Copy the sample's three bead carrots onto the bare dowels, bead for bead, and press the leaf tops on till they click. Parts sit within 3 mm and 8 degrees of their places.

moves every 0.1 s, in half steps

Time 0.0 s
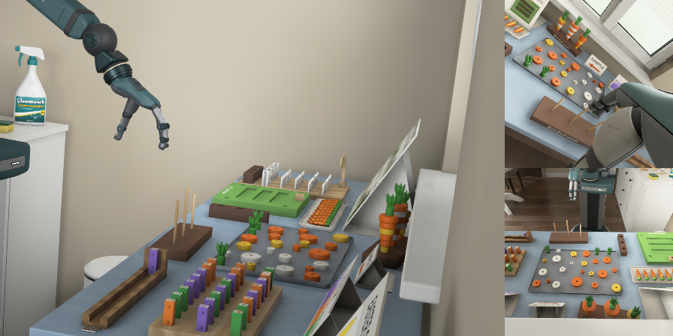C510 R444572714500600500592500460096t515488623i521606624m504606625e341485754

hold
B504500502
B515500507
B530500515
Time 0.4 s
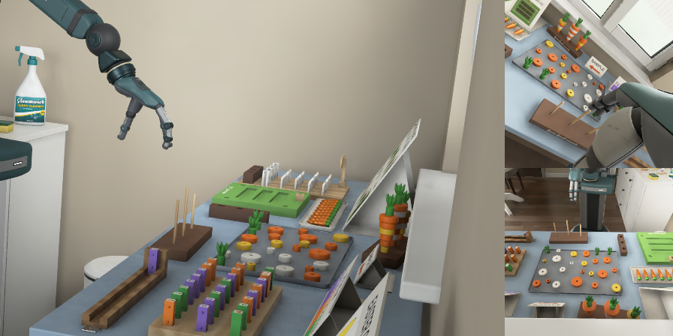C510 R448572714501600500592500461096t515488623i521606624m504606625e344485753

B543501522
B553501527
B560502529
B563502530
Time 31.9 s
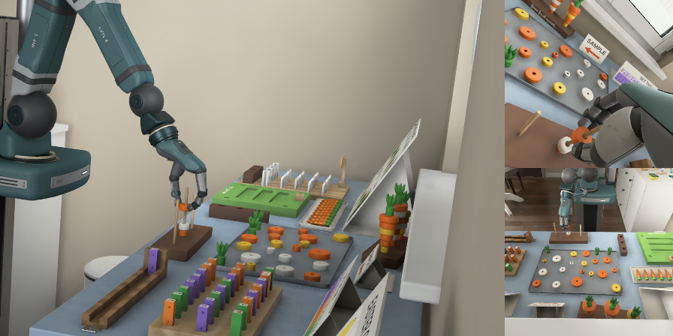C510 R473603696500600500587500451020t514529624i524564625m506565625e392486737

R499550498
R497526499
hold
R500500500
R500500500t501512496
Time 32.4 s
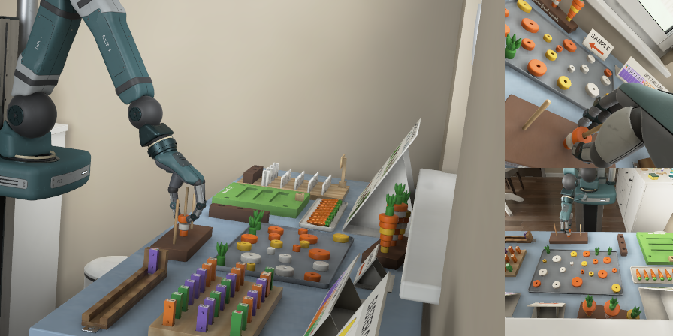C510 R473608696500600500587500451020t514529624i524564625m506565625e397487734

Rt501509498i499495499m500496499
R499502498t500503500i500498500m500499500
R499504498t500499500i500501500m500501500
Rt500497500i500503500m500503500
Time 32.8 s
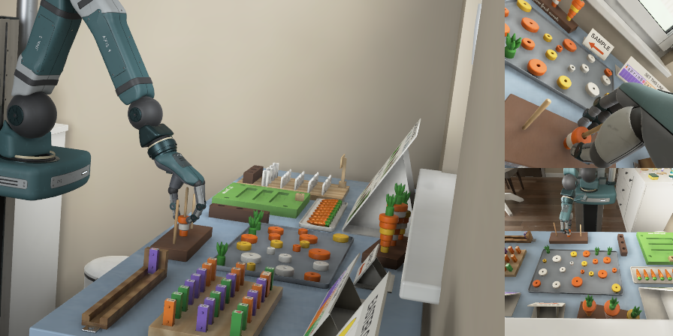C510 R473608696500600500587500451021t514528624i524565626m506565625e398487734

R500498500t500495500i500505500m500505500
R500474500t500493500i500508500m500507500
R500446500i500505500m500504500
R500416500t501497500
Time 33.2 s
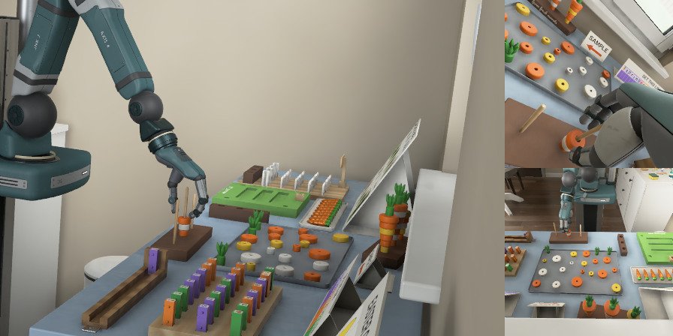C510 R473603696500600500587500451035t514522624i524572626m506572625e394486736

R502398499
R518398495
R537416490501498502500
R567464480501496502500
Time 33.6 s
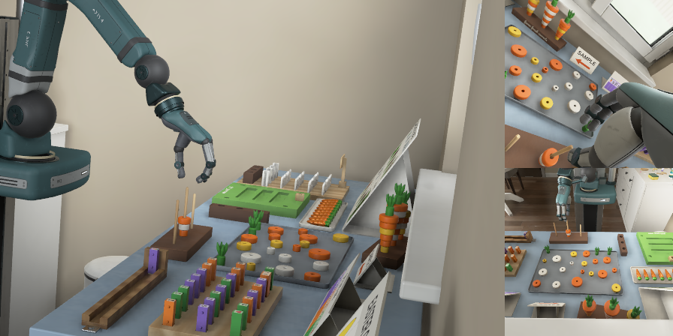C510 R475585695500600500587500451036t515521624i524572626m506572625e384484742

R592506473500494500500
R606532469500494500500
R607538471
R604540470499496498500
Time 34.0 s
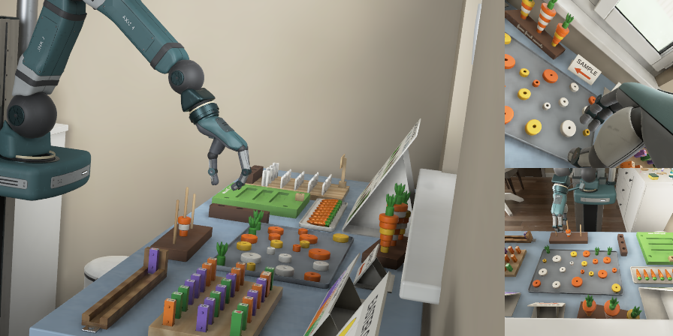C510 R496587689499600501589501454036t515521624i524572626m506572625e402489733

R604542470499496498500
R607542471499496498500
R607542471
R604540470499498496500
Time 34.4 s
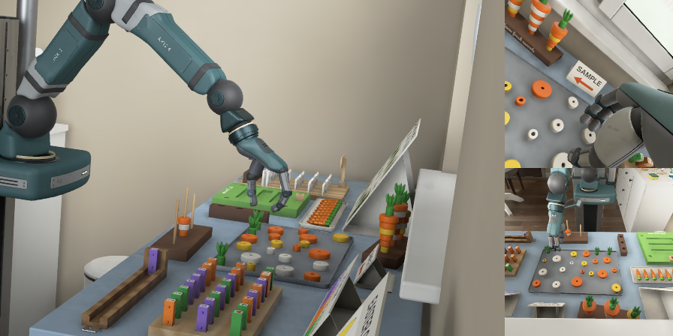C510 R518595682499600501590502457036t515521624i524572626m506572625e421500724

R604540470499496496500
R604542470
R601544472499498498500
R579540478
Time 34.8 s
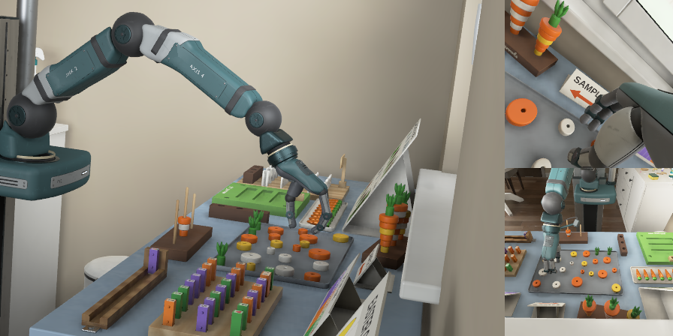C510 R537603677499600500591501458036t515521624i524572626m506572625e437518718

R554534485
R528520494
hold
hold
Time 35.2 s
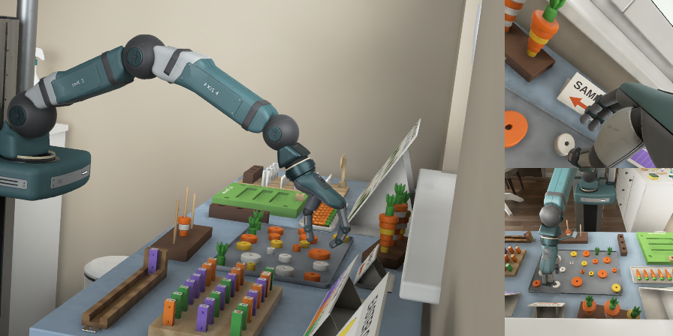C510 R547608674499600501591501459036t515521624i524572626m506572625e443526716

hold
R503514497
R503528497
R502538499
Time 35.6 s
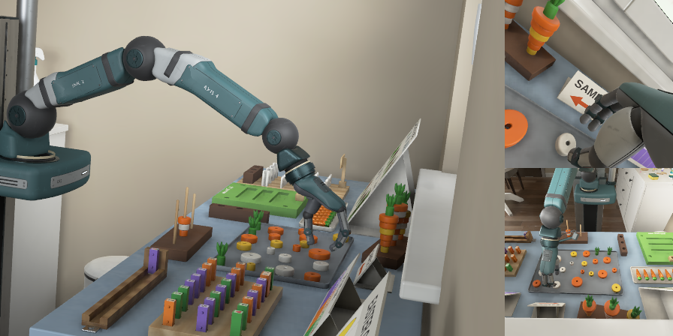C510 R547611673500600500591500459036t515521624i524572626m506572625e443528716

R500538500
R500532500
R500526500
R500516500
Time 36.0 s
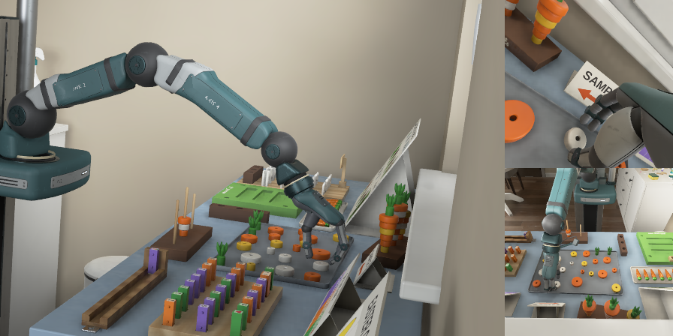C510 R547618674500600500591500459036t515521624i524572626m506572625e445531715

R500508500
R496502501
R493502503
R493502503
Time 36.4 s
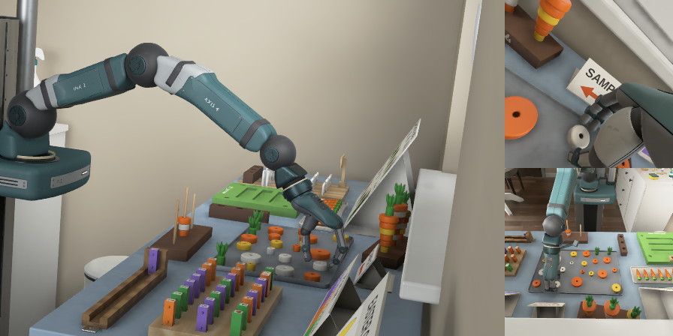C510 R547619674500600500591500459036t515521624i524572626m506572625e445531715

R493506503
R494510502
R498510501
hold
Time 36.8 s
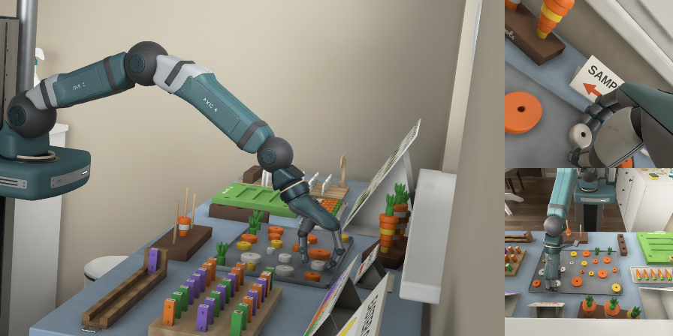C510 R545621674500600500591500459036t515521624i524572626m506572625e445530715

hold
hold
Rt500506500i500494500m500495500
hold
Rt500506500i500494500
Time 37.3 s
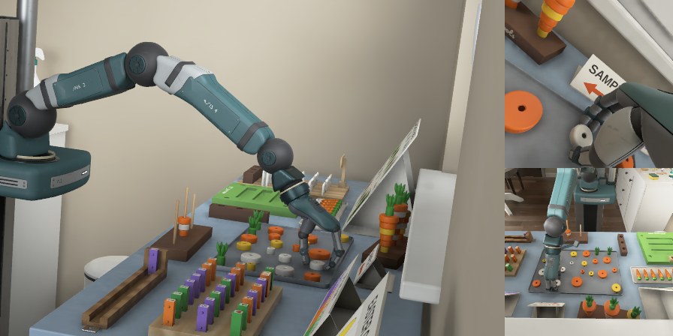C510 R545621674500600500591500459029t515525624i524568626m506569625e445530715

Rt500502500i500499500m501500500
Rt501506498i499497499m500498499
Rt501511497i499495498m500496498
Rt501513497i499494498m500494498
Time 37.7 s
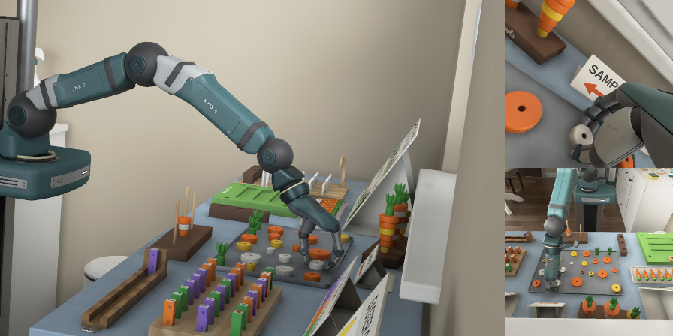C510 R545621674500600500591500459026t515526624i524567625m506568625e445530715

Ri499493498m500494498
hold
hold
R489484504
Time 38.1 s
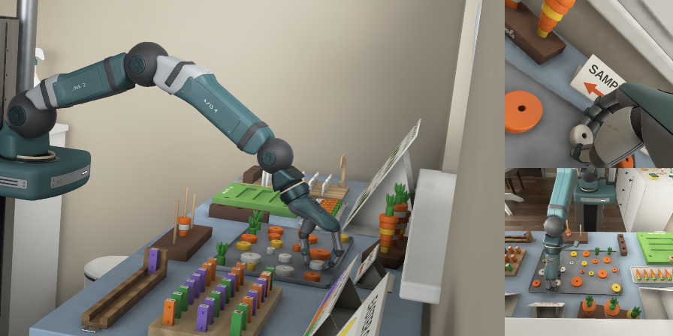C510 R545621674500600500591500459025t515527624i524567625m506568625e445530715

R473466508
R446450515
R423448522
R409448527500502500500
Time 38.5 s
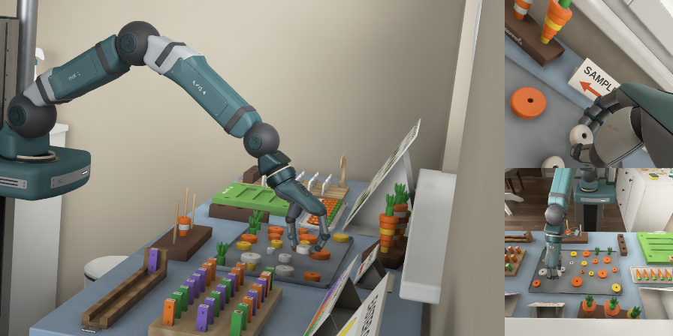C510 R538614676500600500591500459025t515527624i524567625m506568625e437517718

R406450528
R406452528501502502500
R406452528501504504500
R405450526
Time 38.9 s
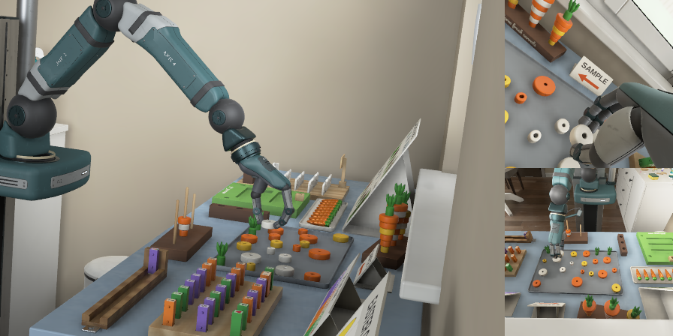C510 R518603682501600499590499457025t515527624i524567625m506568625e422501724

R405450526501504502500
R405452526
R406452528501504502500
R406452528501504502500
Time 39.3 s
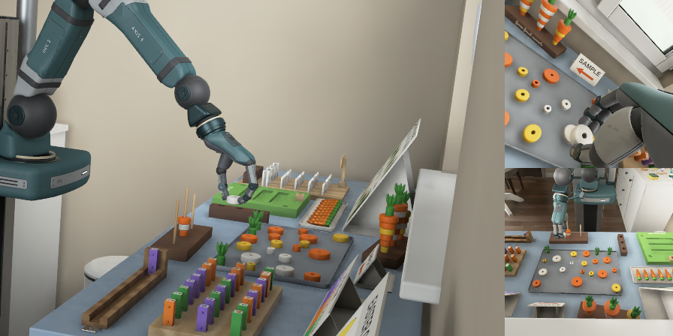C510 R496592689501600499589499455025t515527624i524567625m506568625e404490732

R405454526501504502500
R405462526501504502500
R409476525501504504500
R436500516501504504500
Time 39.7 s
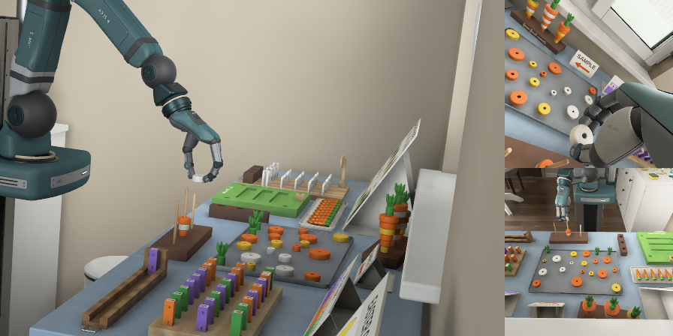C510 R479585694501600499588499452025t515527624i524567625m506568625e385484741

R467518509
R490518502
hold
hold
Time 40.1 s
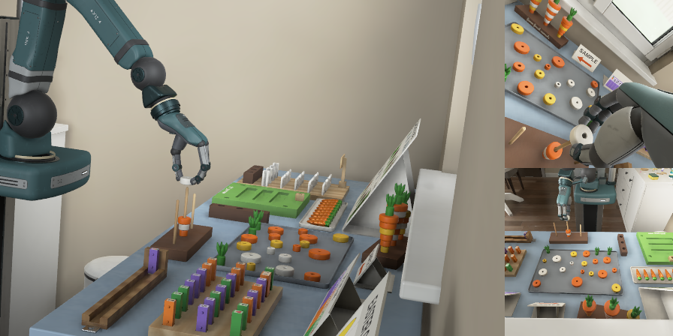C510 R473587696500600500587500451025t515527624i524567625m506568625e383484742

hold
hold
R500502500
R502504499
R502506499
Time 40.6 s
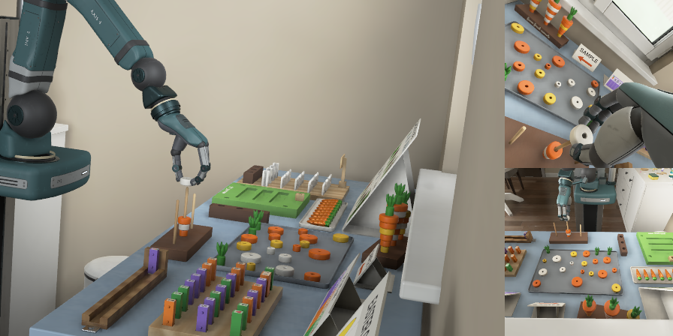C510 R473587696500600500587500451025t515527624i524567625m506568625e383484742

R502506499
R500508500
R500508500
R500508500
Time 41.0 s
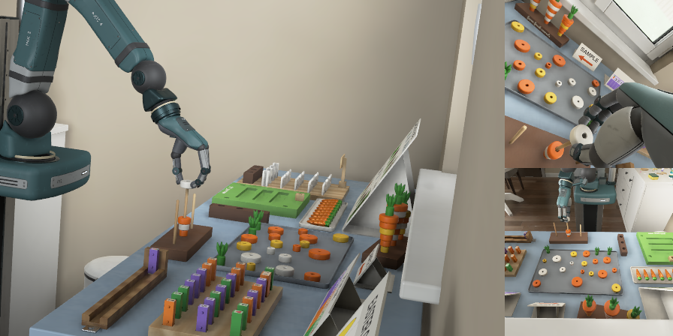C510 R473589696500600500587500451025t515527624i524567625m506568625e384484741

R500508500
hold
hold
hold
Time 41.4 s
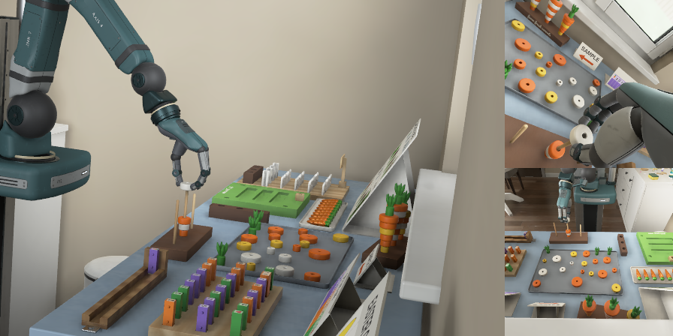C510 R473590696500600500587500451025t515527624i524567625m506568625e385484741

R500518500
R500536500
R500554500
R500560500
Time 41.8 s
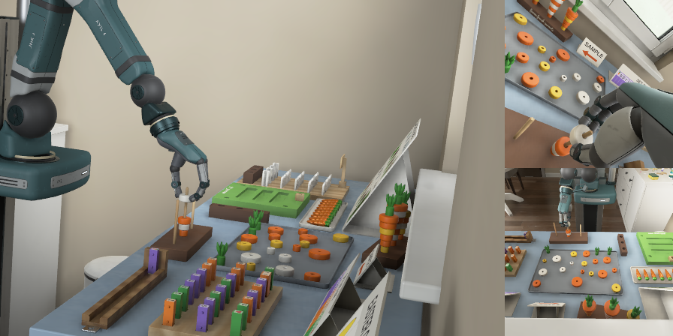C510 R473596696499600500587501451025t515527624i524567625m506568625e389485739

R500552500
R500538500
R500520500
hold
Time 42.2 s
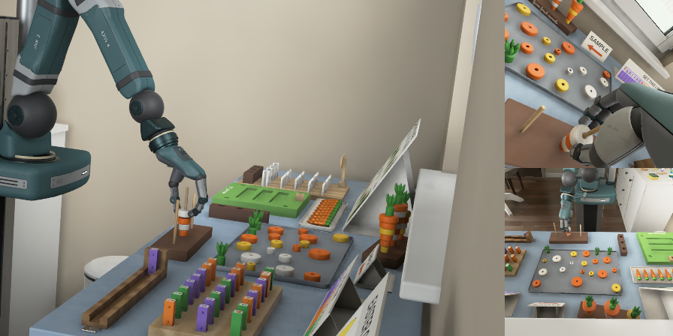C510 R473605696499600500587501451025t515527624i524567625m506568625e395486735

hold
hold
R500502500t500506498i500497499m500497499
Rt500499500i500499500m500499500
R500502500t500498500i500502500m500502500
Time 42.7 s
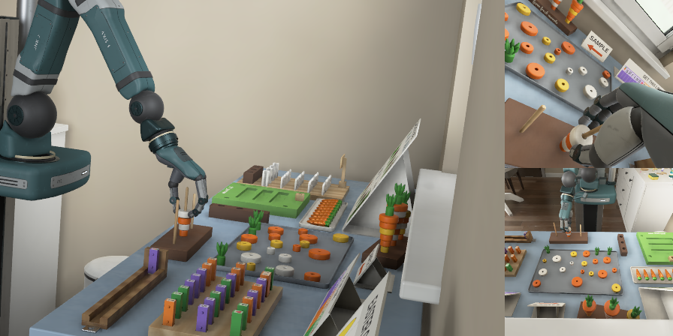C510 R473605696500600500587500451027t515525624i524567625m506568625e395487735

R500498500t500496500i500505500m500505500
R500480500t500493500i500508500m500508500
R500456500
R500428500t500496500m500503500
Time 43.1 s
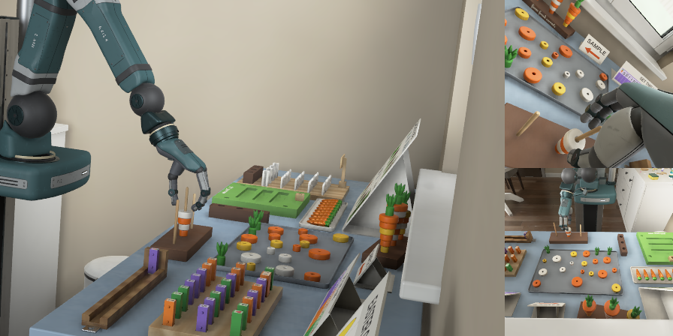C510 R473601696500600500587500451040t515520624i524574625m507575625e392486737

R505418502
R533446517502496499500
R564488533504492499500
R582522541506490498500
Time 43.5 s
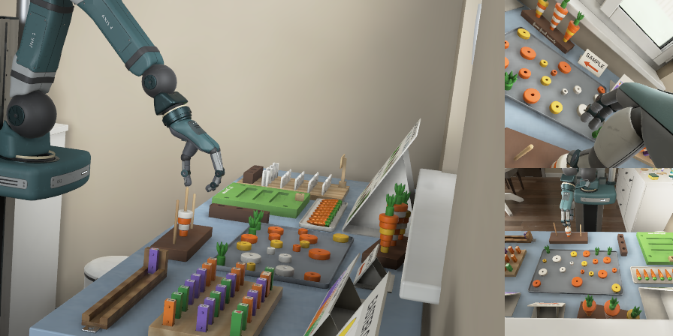C510 R482591700500600502589501454042t515518624i524575625m507575625e389485740

R583538543505490496500
R581544544505492496500
R582548545505492496500
R581550544505494496500
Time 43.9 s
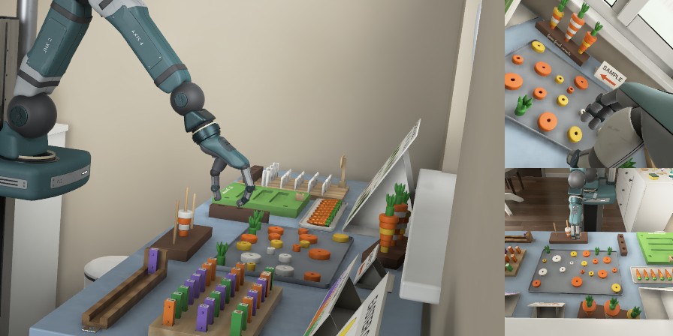C510 R498600708502600505592500460042t515518624i524575625m507575625e404489736

R574548542505494496500
R558542533
R539534523504498499500
R520520512
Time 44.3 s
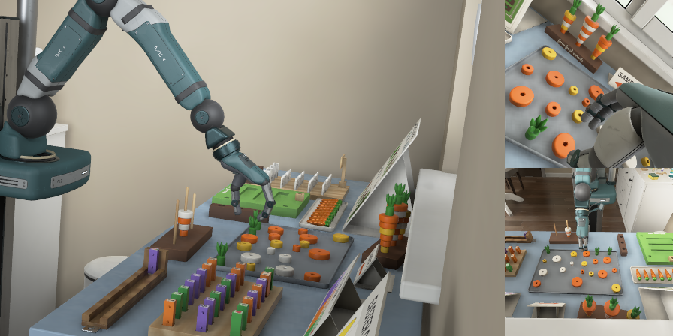C510 R508607713502600508593501462042t515518624i524575625m507575625e417495735

hold
hold
hold
R499512503
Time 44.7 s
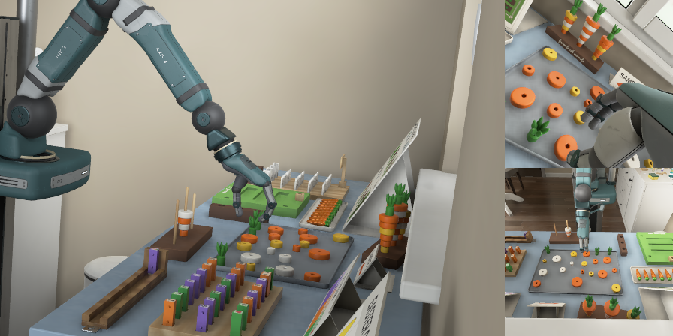C510 R509608714503600508593500462042t515518624i524575625m507575625e418496735

R497526503
R499536503
R500538500
R500532500
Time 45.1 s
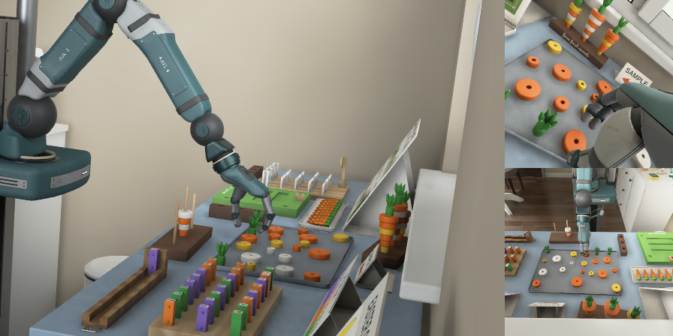C510 R509615714503600508593500462042t515518624i524575625m507575625e421498734

R497524499
R500514500
R502508499
R507504497
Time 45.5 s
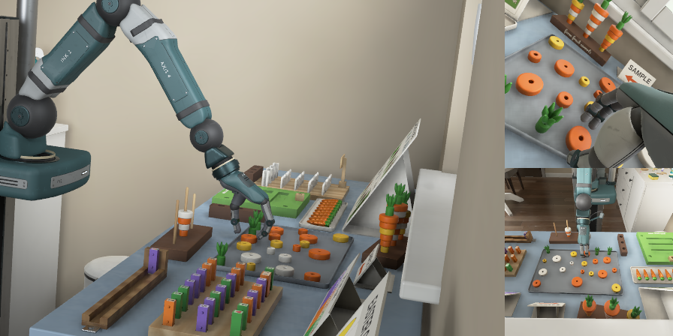C510 R509618714503600508593500462042t515518624i524575625m507575625e424500733

R512502493
R515504494
R511506496
R506508498
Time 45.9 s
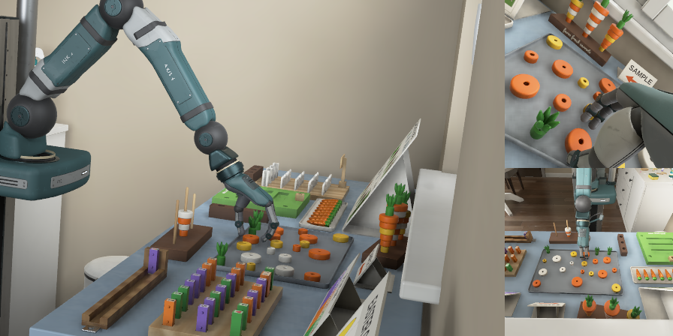C510 R512619713503600508593501462042t515518624i524575625m507575625e426501732

R501510497
R500506500
hold
hold
hold
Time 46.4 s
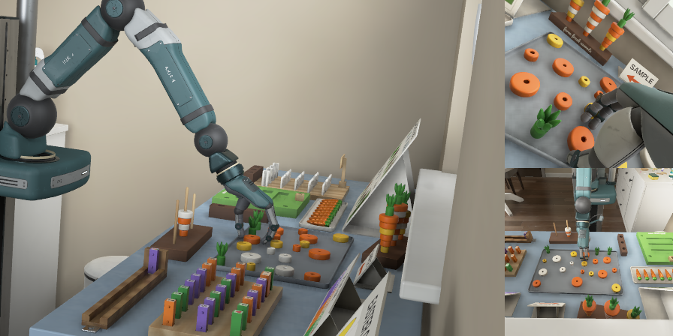C510 R512621713503600508593500462042t515518624i524575625m507575625e426502732

R499500498t500506500i499495500m500496500
R499500496
Rm500496500
Rt500504500i500496500m500496500
Rt500501500i500499500m500499500
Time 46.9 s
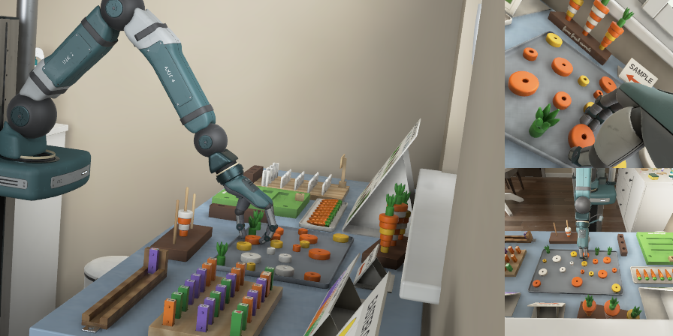C510 R512621713503600508592500462033t515523625i524570625m507571625e426502732

Rt500506499i500498500m500498500
Rt501512497i500496499m500496498
Rt501513497i499495499m500495498
Rt501513497i499493498m500493498
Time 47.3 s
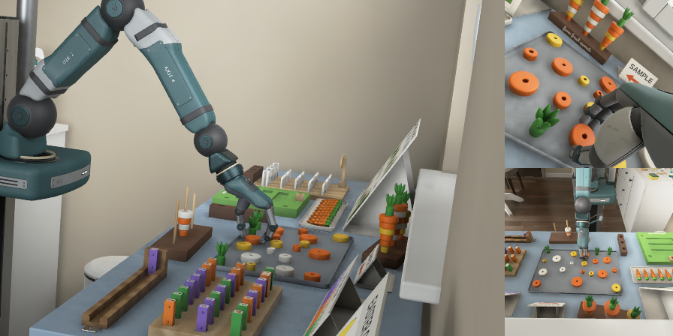C510 R512621713503600508592500462031t515525624i524570625m507572625e426502732

hold
hold
R497480499
R490458495500502500500
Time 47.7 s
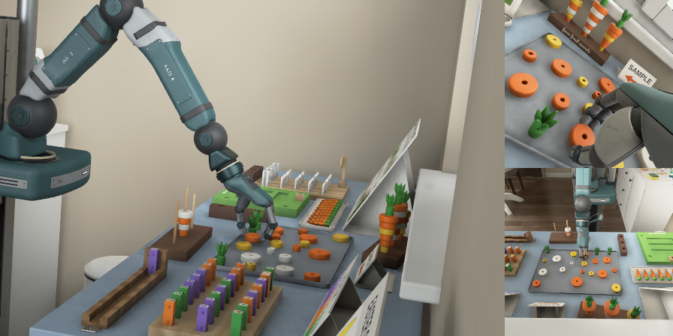C510 R512618713503600508592500462030t515525624i524569625m507571625e425501732

R469438486500504500500
R451430478500508500500
R438428473500510500500
R430432469500512500500
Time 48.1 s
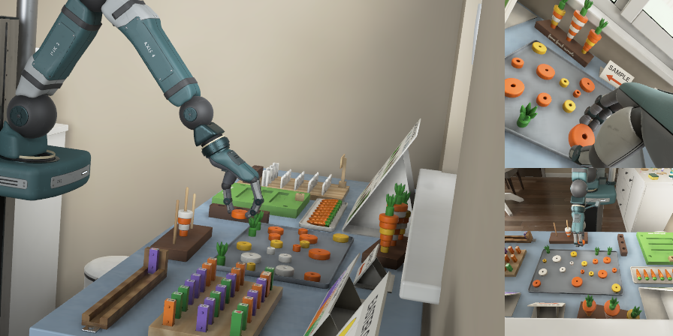C510 R501604708504600508590500457030t515525624i524569625m507571625e412493734

R427436466500512500500
R426438464501512502500
R424438465501514502500
R424440465501514502500
